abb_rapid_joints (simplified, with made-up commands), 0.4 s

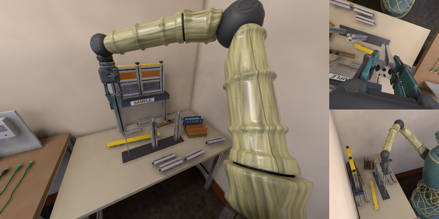R joints 145 27 50 97 137 81 55, 699 -97 447, 0 0 -100, 12 99 0, 38. Torso joints 555. Base. Head -31 30. Camera 128 -47 678, 74 -44 -50, -51 -86 0
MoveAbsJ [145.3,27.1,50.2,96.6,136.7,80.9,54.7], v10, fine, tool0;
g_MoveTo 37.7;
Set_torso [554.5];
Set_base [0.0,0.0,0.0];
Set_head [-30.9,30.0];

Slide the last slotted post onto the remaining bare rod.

MoveAbsJ [141.7,27.4,47.5,102.3,132.7,73.3,57.5], v300, fine, tool0;
g_MoveTo 27.4;
